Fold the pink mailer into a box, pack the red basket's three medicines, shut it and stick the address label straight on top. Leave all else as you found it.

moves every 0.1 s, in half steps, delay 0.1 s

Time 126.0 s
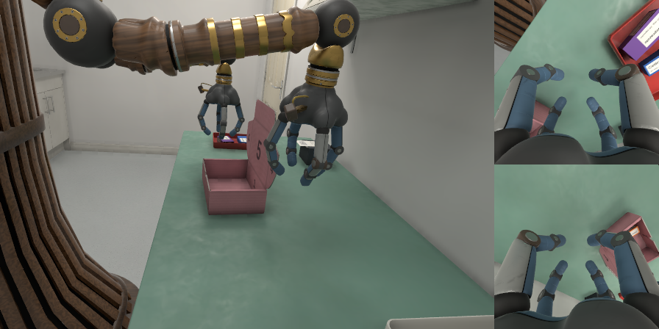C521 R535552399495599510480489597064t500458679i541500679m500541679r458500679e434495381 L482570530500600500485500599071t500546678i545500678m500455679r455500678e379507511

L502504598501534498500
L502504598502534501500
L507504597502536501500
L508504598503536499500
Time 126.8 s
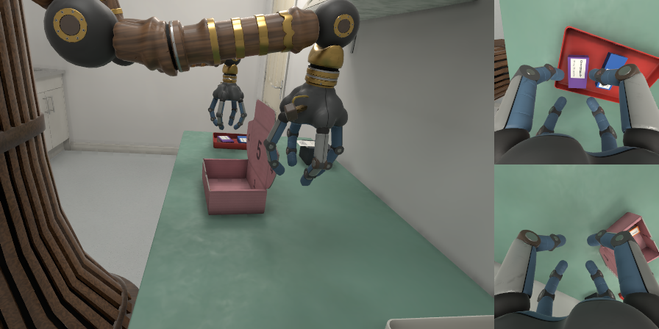C521 R535552399495599510480489597064t500458679i541500679m500541679r458500679e434495381 L486573573500600499538501593071t500546678i545500678m500455679r455500678e394504521

hold
hold
hold
hold
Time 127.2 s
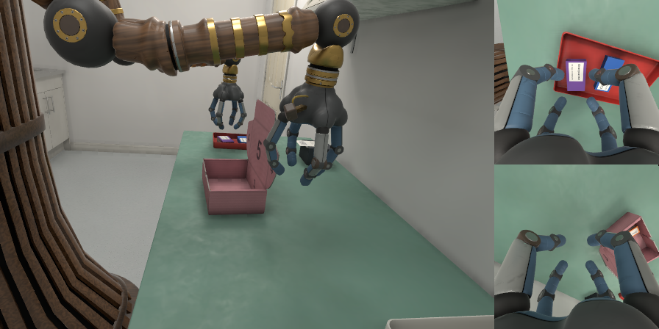C521 R534552399495599510480489597064t500458679i541500679m500541679r458500679e434495381 L486573573500600500538500592071t500546678i545500678m500455679r455500678e395504521

L499498497
hold
L497498497
hold
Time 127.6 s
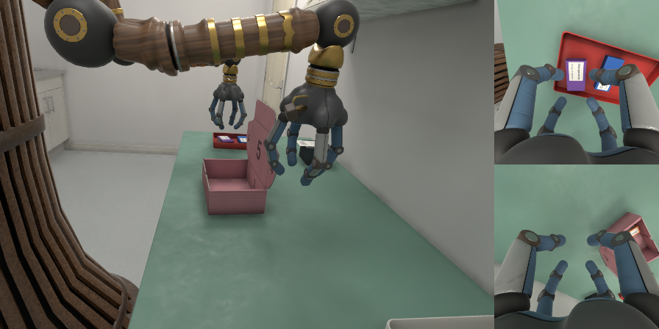C521 R535552399495599510480489597064t500458679i541500679m500541679r458500679e434495381 L486573573500600500538500592071t500546678i545500678m500455679r455500678e395504521

hold
hold
L498518499t500506501i506500501m500493500r494500501
L496538499500502500500
L496542499
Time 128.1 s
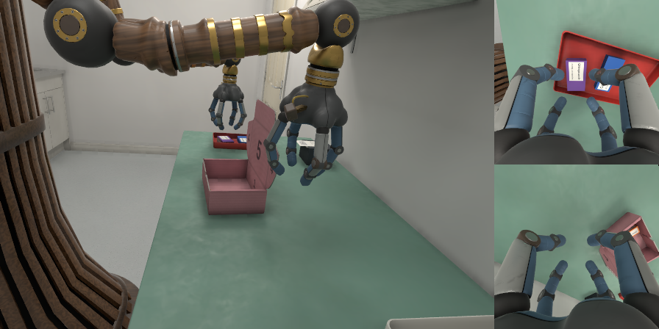C521 R534552399495599510480489597064t500458679i541500679m500541679r458500679e434495381 L486575573500600500538500592073t500547679i546500678m500454679r454500678e394504521

L496536499t500502500m500498500
L496532499i501500500
L496526499
L498514499
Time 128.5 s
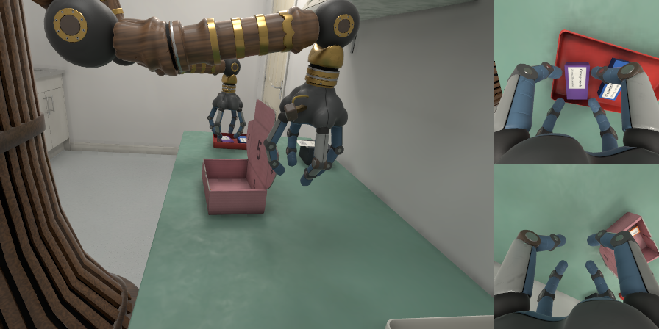C521 R535552399495599510480489597064t500458679i541500679m500541679r458500679e434495381 L485584573500600500539500592084t500552679i551500679m500448679r449500679e395504521

hold
hold
hold
hold
L498502499
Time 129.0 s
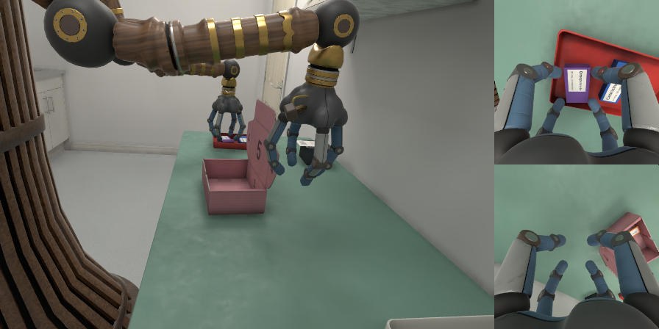C521 R535552399495599510480489597064t500458679i541500679m500541679r458500679e434495381 L485586573500600500539500592084t500552679i551500679m500448679r449500679e395504521

L498508499
L500510500
L502510501
L502510501i502500500
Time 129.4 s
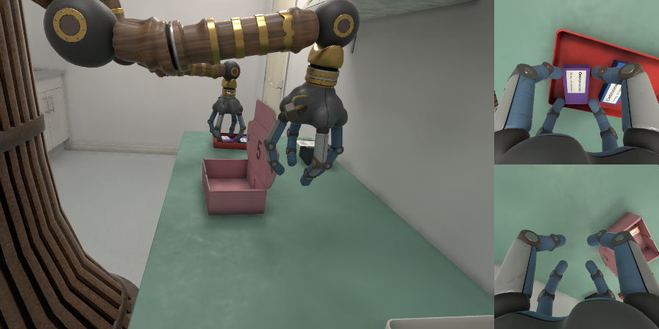C521 R535552399495599510480489597064t500458679i541500679m500541679r458500679e434495381 L486588573500600500539500592084t500552679i550500679m500448679r449500679e395504521

L502508501i502500500
L500510500i503500500
L498510499
L496506499
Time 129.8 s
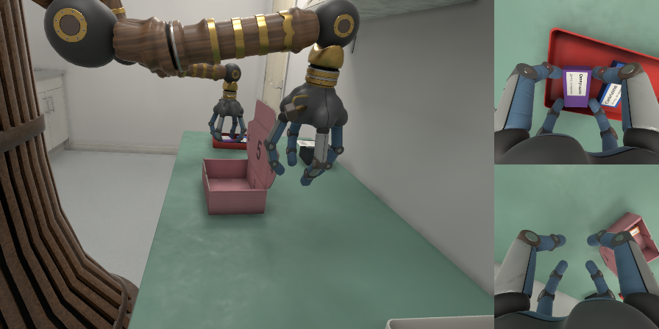C521 R535552399495599510480489597064t500458679i541500679m500541679r458500679e434495381 L487590573500600500539500592084t500552679i551501678m500448679r449500679e396503522

Li503499501
hold
L498502499m499499500
Lt500498500i502499501m499501500r502500500
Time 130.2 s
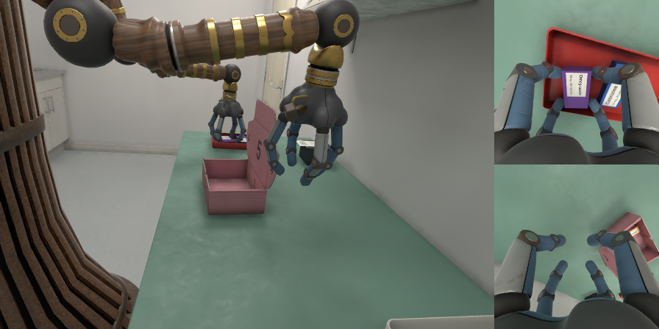C521 R534552399495599510480489597064t500458679i541500679m500541679r458500679e434495381 L486590573500600500539500592083t500552679i551500679m501449679r449500679e397503522

Lt500494500i496500500m499505500r506500500
hold
Lt500494500i495500500m500501500r502500500
Lt500498499i497500499m500503499r504500498
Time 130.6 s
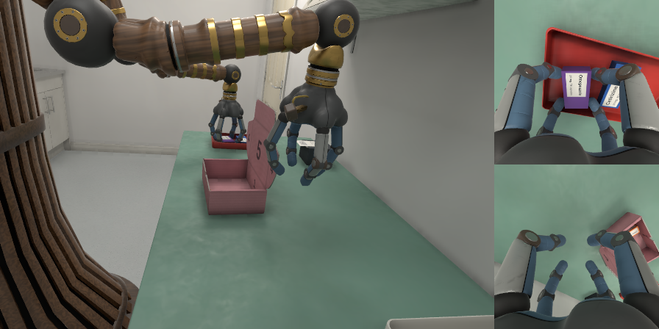C521 R535552399495599510480489597064t500458679i541500679m500541679r458500679e434495381 L487591573500600500539500592077t500548679i550500679m500451679r452500680e397503522

Lt500495498i492500498m500508498r509500497
L498498499t500492497i488500496m499514496r513500496
L498480499r512499496
L498454499i489502497r511498497
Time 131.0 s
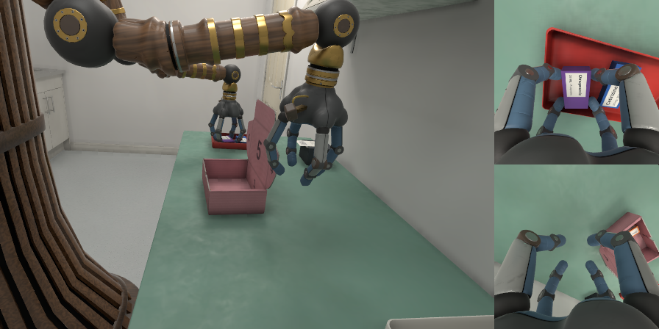C521 R535552399495599510480489597064t500458679i541500679m500541679r458500679e434495381 L486590573500600500539500592072t500546679i547498678m502454678r455502678e396503522

L498446499500496500500i491505497m497509497r509495497
L497456497500492500500
L497464481500482500500m496509497r508494497
L495470464500470500500
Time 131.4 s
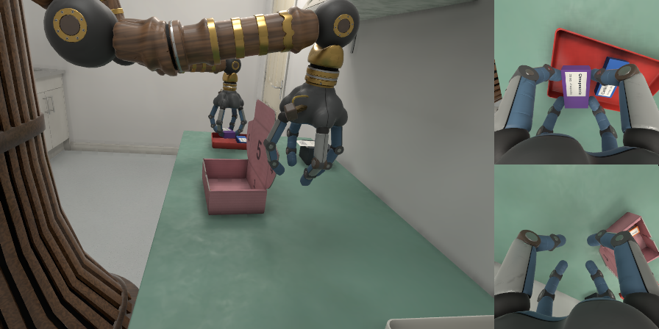C521 R534552399495599510480489597064t500458679i541500679m500541679r458500679e434495381 L486580572500600501534499594071t500546678i546498678m502455678r456502678e395504521

L492474439499466502500i491506497
L489476418499464502500
L490478406500466500500i492507498m495509497r508493498
L489482399498468499500
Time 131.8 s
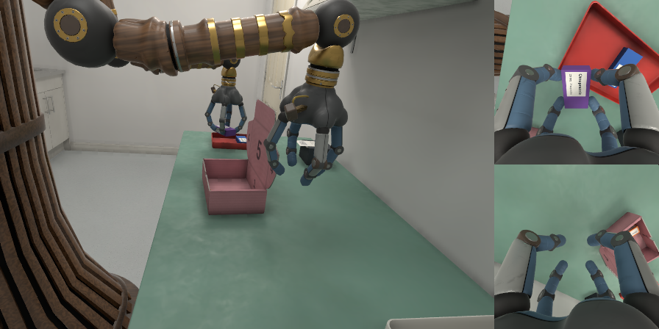C521 R535552399495599510480489597064t500458679i541500679m500541679r458500679e434495381 L485574557500600501508499600071t500546678i546498678m502455678r456502678e389506517

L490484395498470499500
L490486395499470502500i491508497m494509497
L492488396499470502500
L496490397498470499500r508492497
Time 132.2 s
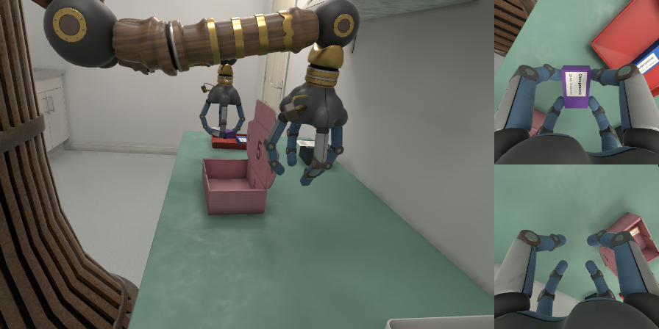C521 R534552399495599510480489597064t500458679i541500679m500541679r458500679e434495381 L483571534500600501484499599071t500546679i546499678m502455678r456502678e381507512

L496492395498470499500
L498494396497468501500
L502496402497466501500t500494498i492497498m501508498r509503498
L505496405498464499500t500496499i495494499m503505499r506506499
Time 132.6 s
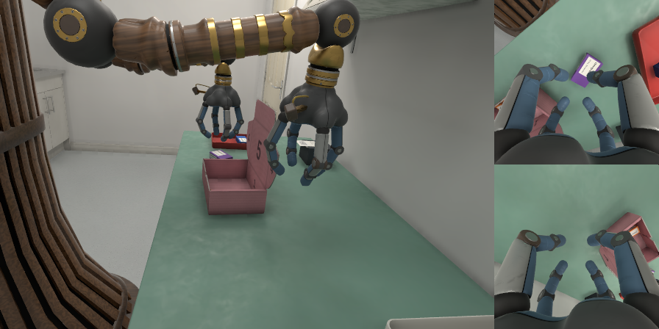C521 R535552399495599510480489597064t500458679i541500679m500541679r458500679e434495381 L483569510500600501460499592057t500540677i538506675m497463675r463494675e378507509

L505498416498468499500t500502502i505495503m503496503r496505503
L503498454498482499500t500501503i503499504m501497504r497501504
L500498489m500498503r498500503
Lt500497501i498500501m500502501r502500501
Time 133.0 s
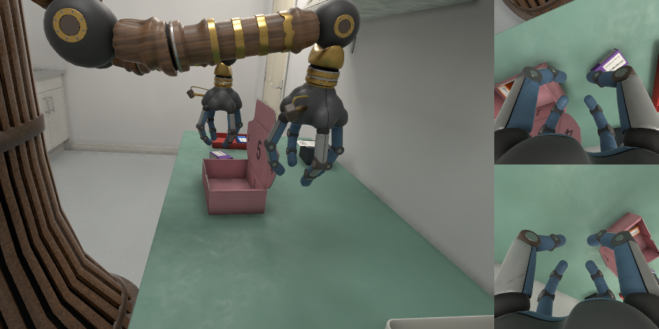C521 R535552399495599510480489597064t500458679i541500679m500541679r458500679e434495381 L484569496500600501444499583058t500539678i540500678m500461678r462500678e380507508

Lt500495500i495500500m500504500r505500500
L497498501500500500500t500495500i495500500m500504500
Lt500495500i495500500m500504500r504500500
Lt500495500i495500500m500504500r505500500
